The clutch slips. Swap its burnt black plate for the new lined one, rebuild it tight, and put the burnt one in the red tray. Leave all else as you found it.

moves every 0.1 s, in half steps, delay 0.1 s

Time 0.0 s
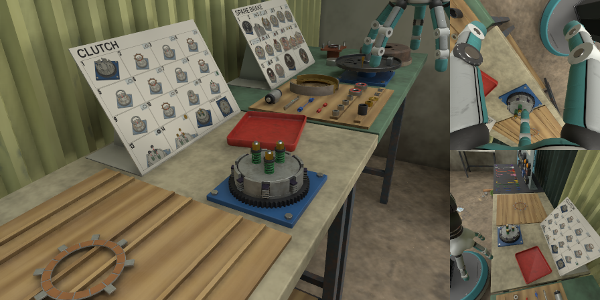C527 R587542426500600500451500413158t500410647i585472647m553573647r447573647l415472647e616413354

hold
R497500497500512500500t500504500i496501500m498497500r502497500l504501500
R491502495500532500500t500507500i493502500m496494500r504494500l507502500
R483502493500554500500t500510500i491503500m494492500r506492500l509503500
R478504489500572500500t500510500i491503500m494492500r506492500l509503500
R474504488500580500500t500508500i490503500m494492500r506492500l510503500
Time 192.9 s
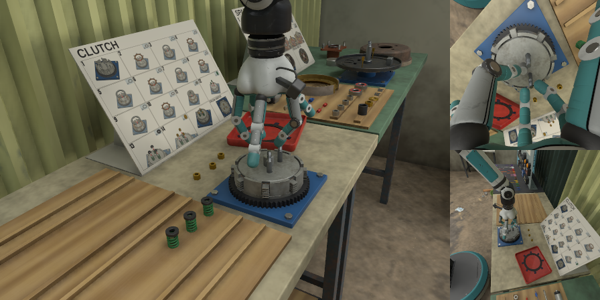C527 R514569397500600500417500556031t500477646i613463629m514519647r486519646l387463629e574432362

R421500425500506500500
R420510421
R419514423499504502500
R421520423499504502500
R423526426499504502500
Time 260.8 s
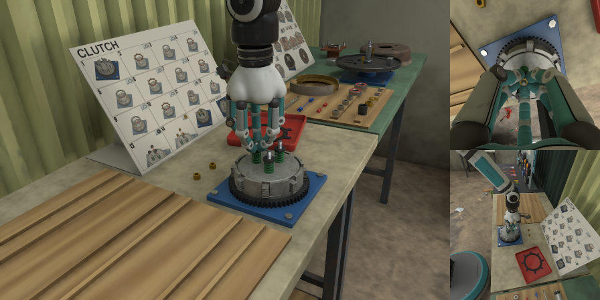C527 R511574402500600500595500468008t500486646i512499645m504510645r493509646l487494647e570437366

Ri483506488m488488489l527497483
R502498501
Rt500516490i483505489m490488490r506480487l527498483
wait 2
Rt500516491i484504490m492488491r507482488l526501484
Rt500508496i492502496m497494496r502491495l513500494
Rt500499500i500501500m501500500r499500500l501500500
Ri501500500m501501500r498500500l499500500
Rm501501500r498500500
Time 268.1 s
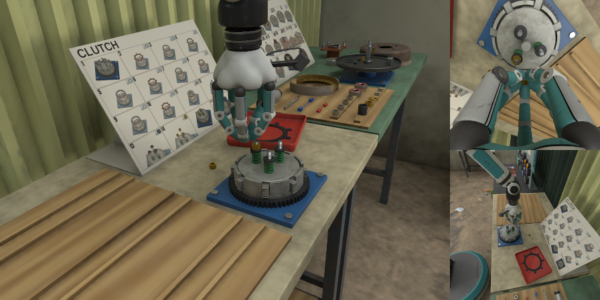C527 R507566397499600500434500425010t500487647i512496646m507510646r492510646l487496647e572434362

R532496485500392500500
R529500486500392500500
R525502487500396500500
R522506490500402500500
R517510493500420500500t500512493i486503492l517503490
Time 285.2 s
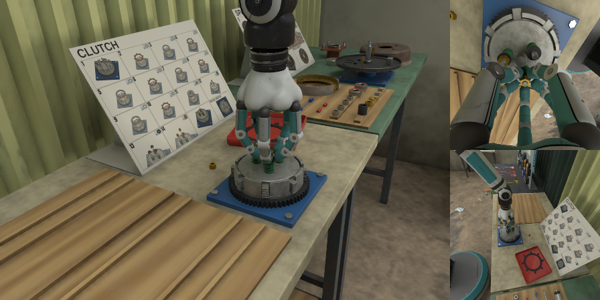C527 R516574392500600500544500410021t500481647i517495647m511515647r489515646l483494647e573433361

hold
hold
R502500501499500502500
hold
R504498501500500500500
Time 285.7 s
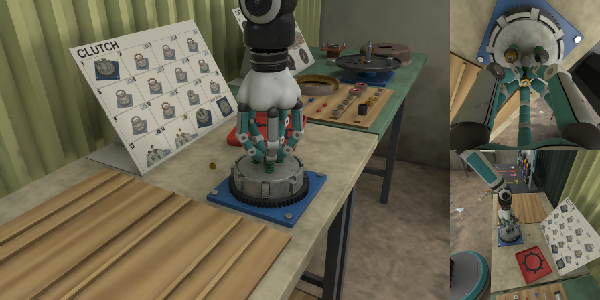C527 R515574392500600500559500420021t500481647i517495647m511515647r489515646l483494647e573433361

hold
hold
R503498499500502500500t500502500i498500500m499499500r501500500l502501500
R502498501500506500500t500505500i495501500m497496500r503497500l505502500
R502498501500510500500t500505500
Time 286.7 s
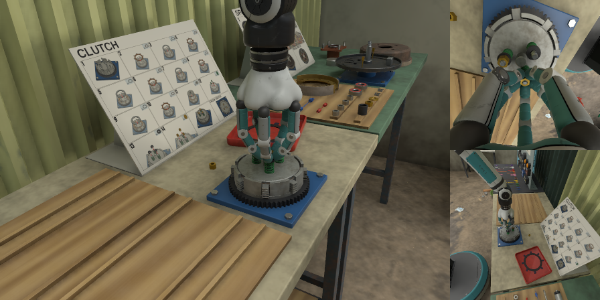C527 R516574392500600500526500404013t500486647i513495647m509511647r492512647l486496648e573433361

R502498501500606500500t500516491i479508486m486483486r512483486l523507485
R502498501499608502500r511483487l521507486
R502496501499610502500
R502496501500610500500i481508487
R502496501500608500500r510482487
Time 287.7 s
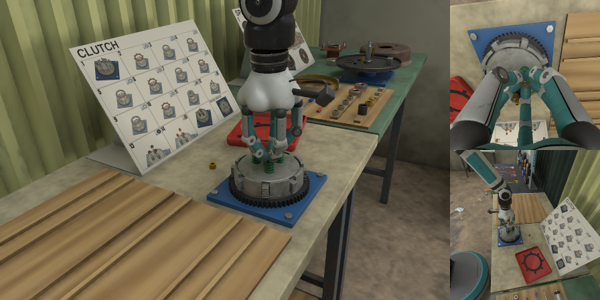C527 R516574392500600500401500514009t500488646i511496646m508509646r493512646l488496646e573433361

R502496501499608502500
R502496501500608500500
R502498501500608500500
R502498501500608500500
R504496501499610502500i482508487l520508486
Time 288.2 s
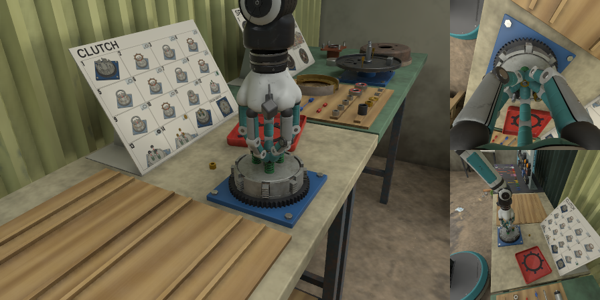C527 R515574392500600500458500591009t500488646i511496646m508510646r492511646l488496646e573433361

R504496501499610502500
R504498501500608500500
R504498501500608500500
R504496501500608500500
R504496501500610500500
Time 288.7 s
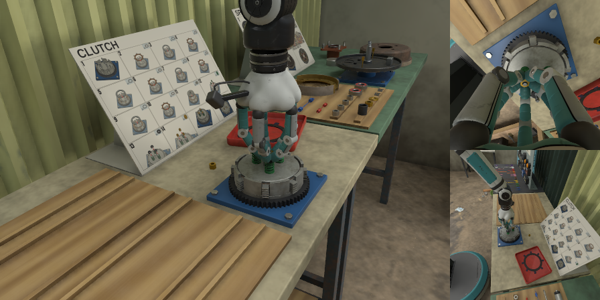C527 R515574392500600500554500584009t500488646i511496646m508510646r492511646l488496646e573433361

R504498501500610500500m485486487r509481486l520509486
R504498501500608500500
R504496501500608500500
R504498499500608500500
R504498499500582500500
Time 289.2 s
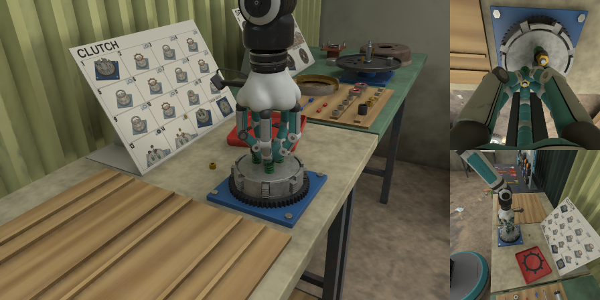C527 R515574393500600500600500500009t500488646i511496646m507510646r492511646l488496646e573433361

R504496499500538500500
Rr510481486l519510486
hold
Rt500513492i483507488m487486488r510482487l518510487
Rt500506497i491504495m493493495r505491495l509505495
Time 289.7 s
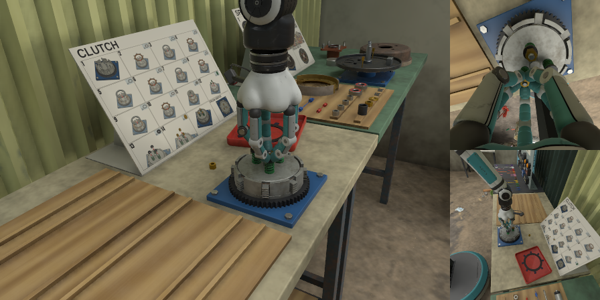C527 R515574393500600500596500473009t500488646i511496646m507510646r492511646l488496646e573433361

R503496499500496500500t500499500i500501500m499500500r500499500l501500500
R503498499500492500500i501500500m500501500r499500500l500499500
R503498499500488500500m500501499r499500499l500500499
R502498501500474500500t500500499i500500499m500501499r499501499l500500499
R502498501500458500500t500499499i501500499m501501499l499500499
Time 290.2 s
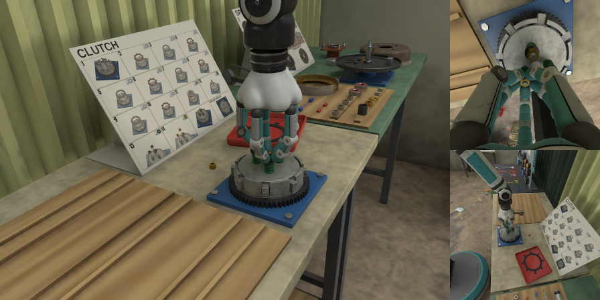C527 R516574392500600500598500480013t500486647i513495647m509512646r491512646l486495647e573433361

R502498501500434500500t500497499i503499499m502503500r498503500l497500499
R504498499499412502500m502502500l496500499
R504498501499400502500t500498500m501501500r499501500l498500500
R502498501500396500500r501499500
R502498501500394500500r501499500
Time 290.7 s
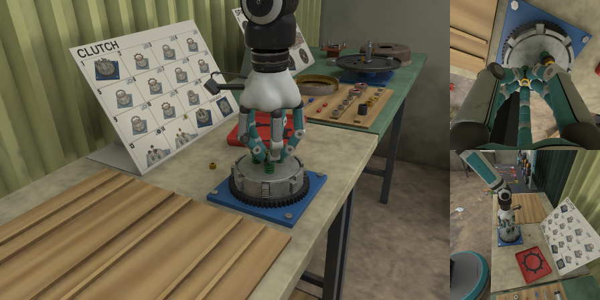C527 R516574392500600500587500550019t500483646i516495646m510514646r489515646l483495646e573433361

R502498501500394500500i501500501m500501501
R502498501500396500500t500499501r500501501
R502498501500396500500
R502500501500396500500
R502498501500396500500
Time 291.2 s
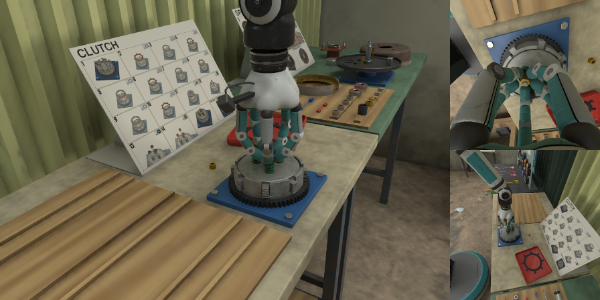C527 R516574392500600500508500600021t500482647i517495647m510515647r489515647l483495646e573433361

R502498501500394500500m501500500
R502498501500394500500
R504498501500396500500
R504498501500396500500
R502498501500396500500
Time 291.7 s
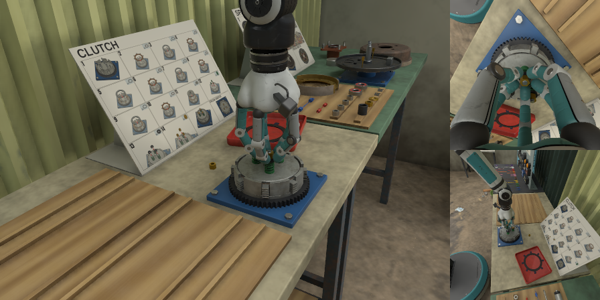C527 R516574392500600500423500563021t500482647i517495647m511515647r489515647l483495646e573433361

R502498501500394500500
R503498499500394500500
R503498499500396500500
R502498501500396500500
R502498501500394500500
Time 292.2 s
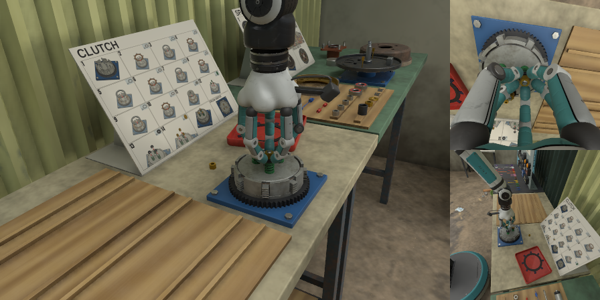C527 R516574392500600500404500472021t500482647i517495647m511515647r489515647l483495646e573433361

R504500501500394500500
R502498501500396500500
R502498501500396500500
R502498501500396500500
R504498501500396500500
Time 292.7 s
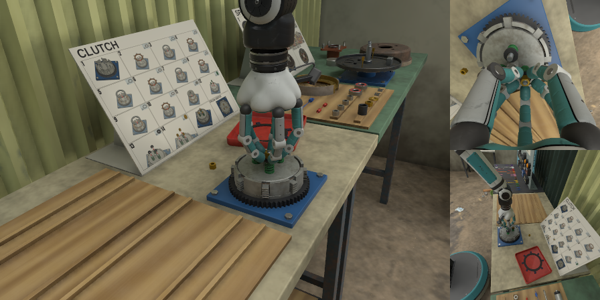C527 R515574392500600500469500405021t500482647i517495647m511515647r489515647l483495646e573433361

R502498501500394500500
R502498501499394502500
R503498499499402502500
R504498501500438500500
hold
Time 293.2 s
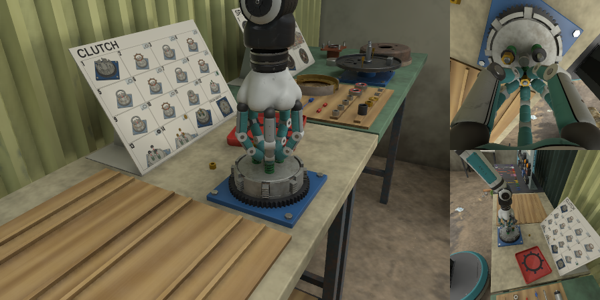C527 R516574392500600500556500417021t500482647i517495647m511515647r489515647l483495646e573433361

hold
hold
Rt500504500i496501500m497497500r502497500l503501501
R503498499499504502500t500506500i495501500m497496500r503495500l504501501
R503498499500512500500i495502500m497496500l505501500
R502496501500520500500t500502500i495502500m496495500r503495500l506502500
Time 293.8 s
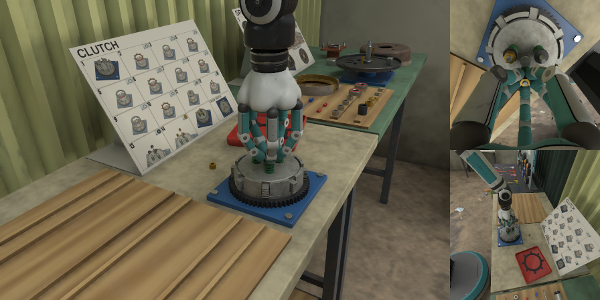C527 R516574392500600500557500418014t500485647i514495647m509512647r491512647l485495647e573433361

R502498501500538500500t500500499i499500499m496495499r501498499l502501499
R502498501500558500500t500505498i494502497m497496497r503495497l506501497
R502500501500582500500t500511494i486505491m492490491r508489491l514503491
R502498501500600500500t500517491i480507487m488485487r512483487l521506486
R502498501500606500500t500517490i479507486m487483486r512482486l522506485
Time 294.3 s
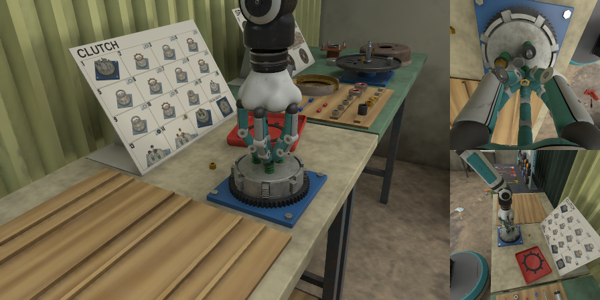C527 R516574392500600500509500400010t500487647i512496647m508510646r493511647l487497647e573433361

R502496501500608500500l522505485
R502496501500608500500t500515491m487484487r511481486l522503486
R502496501500610500500l522502486
R502496501500610500500
R502496501500608500500
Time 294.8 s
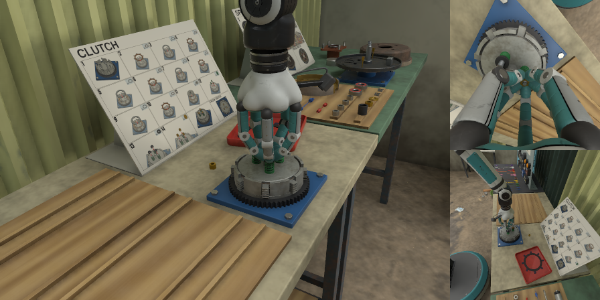C527 R516574392500600500421500439009t500487647i511496646m508509646r494511646l487498647e573433361

R502496501500608500500m486485487r510481486l523502486
R502496501500608500500
R502496501499608502500
R502496501499610502500
R504496501500610500500
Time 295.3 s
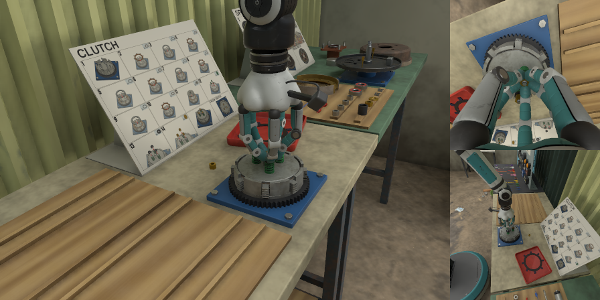C527 R515574392500600500406500533009t500487647i511496646m507509646r493510646l487497647e573433361

R504496501500608500500i481507487m486486487r510481486l523501485
R504498501500608500500
R504498501500610500500
R502496501500610500500
R502496501499608502500
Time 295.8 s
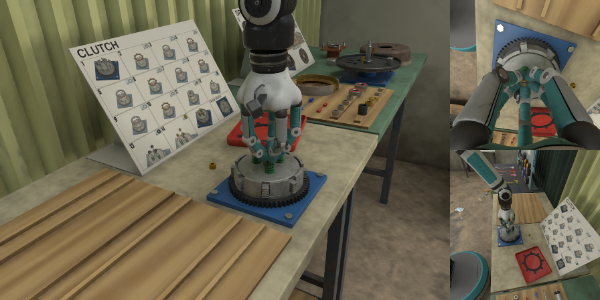C527 R515574392500600500478500598009t500487647i511496646m507509646r493510646l487496647e573433361

R504498499499608502500
R504498499500608500500
R503498499500608500500
R503498499500608500500
R503498499500610500500
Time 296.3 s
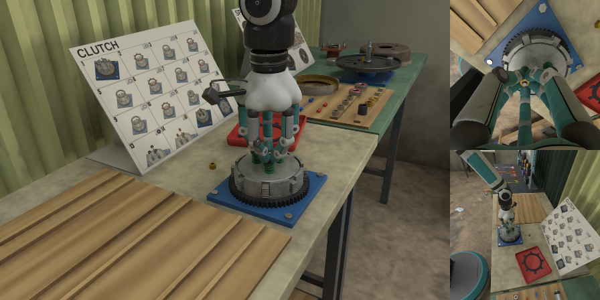C527 R515574393500600500570500572009t500487647i511496646m507509646r493510646l487496647e573433361

R503498499500610500500
R503498499500608500500r509480486
R503498499500608500500
R503498499500582500500
R503498499500538500500
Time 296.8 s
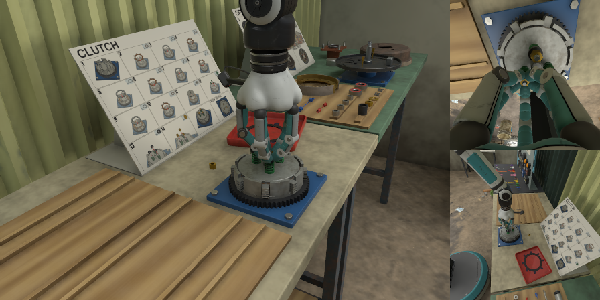C527 R516574393500600500598500482009t500487647i511496646m507509646r493510646l487496647e573433361

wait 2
R502498501500500500500
Rt500511494i486505492m490490492r507486491l517501491
R501498498500498500500t500503499i496501498m497497498r502496498l505500498
R501498498500494500500t500499500i501500500m500501500r500501500l499500500
R503498499500490500500
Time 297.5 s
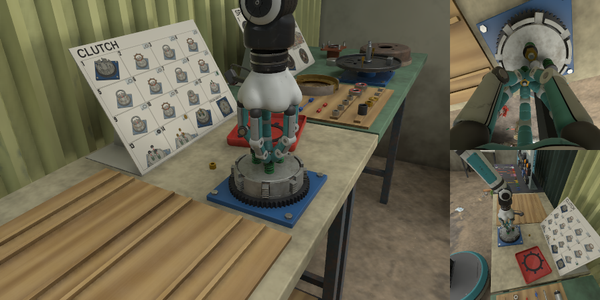C527 R516574392500600500596500473010t500487647i512496647m508510647r493511647l487496647e573433361

R502498501500484500500t500499499i500500499m500500499r499500499
R502498501500468500500i500500499m500500499r499500499l499499499
R502498501499446502500t500497499i502499499m502502499r498502499l497499499
R503498499499422502500t500496500i504498500m502503500r498503500l496498500
R502498501500404500500m502503499l497499500
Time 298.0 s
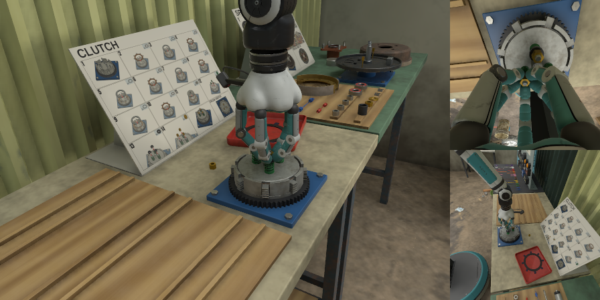C527 R515574392500600500600500499015t500484647i515496647m509512646r491512646l485496646e573433361

R502498501502396501500t500499500i502499500m501502500
R502498501500394500500
R504498501500394500500
R502498501500394500500l501500500
R502498501500394500500
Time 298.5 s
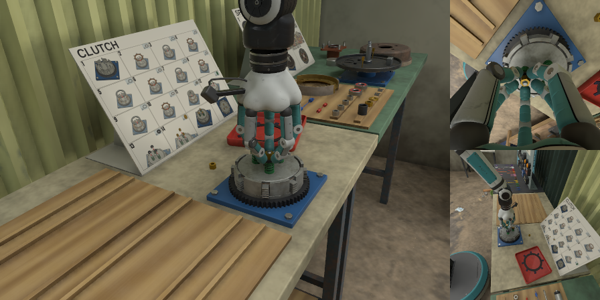C527 R515574392500600500561500580021t500481647i517494646m511515646r490515647l482495646e573433361

R502498501500394500500
R504498501500394500500
R504498501500394500500
R502498501500394500500
R502500501500394500500
